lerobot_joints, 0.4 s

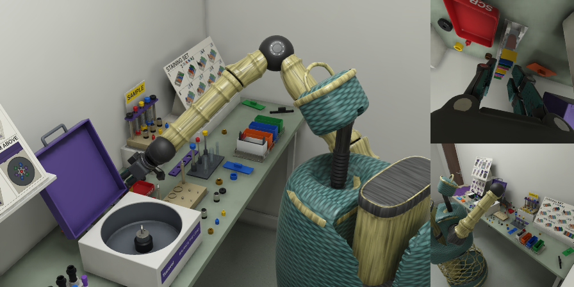R joints 133 -1 57 104 -106 -40 92, 719 287 905, 63 32 -71, -46 89 0, 34. Torso joints 432. Base. Camera -598 977 1922, 66 -55 -52, -65 -76 -2
{"j1.pos": 132.9, "j2.pos": -0.8, "j3.pos": 57.0, "j4.pos": 104.4, "j5.pos": -105.9, "j6.pos": -39.9, "j7.pos": 92.4, "grip.pos": 31, "t1.pos": 432.0, "forward.pos": 0.0, "left.pos": 0.0, "turn_left.pos": 0.0}

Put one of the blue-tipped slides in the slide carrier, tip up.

{"j1.pos": 134.2, "j2.pos": -0.3, "j3.pos": 57.6, "j4.pos": 104.2, "j5.pos": -103.3, "j6.pos": -39.9, "j7.pos": 90.4, "grip.pos": 19, "t1.pos": 432.2, "forward.pos": -0.1, "left.pos": 0.0, "turn_left.pos": 0.0}
